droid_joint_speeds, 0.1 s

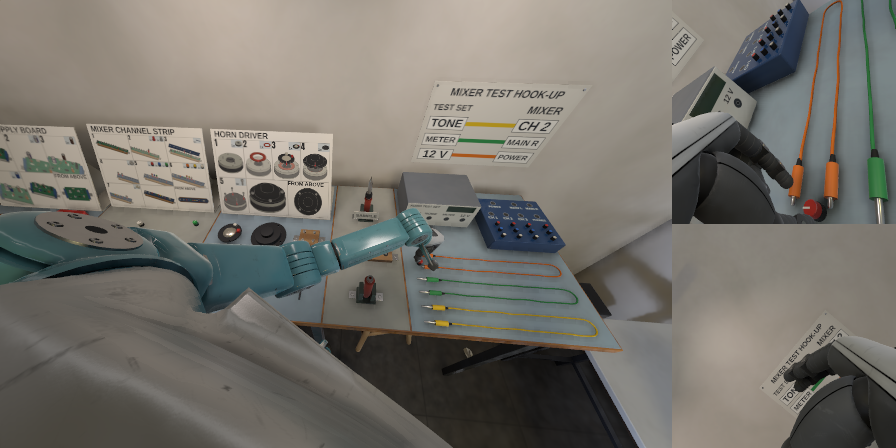R joints 9 44 20 106 121 -59 37, 439 -300 448, 0 100 10, 100 0 2, 96, tips 15 -12 123, 21 106 124, 4 106 125. L joints 36 2 -38 68 13 -58 15, 555 36 48, 0 0 -100, -93 36 0, 17, tips 15 -25 124, 15 -69 125, 6 -44 74. Torso joints 428. Base. Head 35 50. Camera 97 44 640, 53 37 -77, 57 -82 0

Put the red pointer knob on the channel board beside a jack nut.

[0.01, 0.00, 0.00, -0.01, 0.00, -0.01, -0.01, 0.00, 0.000, 0.000, 0.000, 0.000, 0.000, 0.000, 0.000, 0.000, 0.000, 0.02, -0.05, 0.00, -0.16, -0.02, 0.06, 0.01, 0.82, 0.000, 0.000, 0.000, 0.000, 0.000, 0.000, 0.000, 0.000, 0.000, 0.000, 0.000, 0.000, 0.00, 0.00, 0.00]
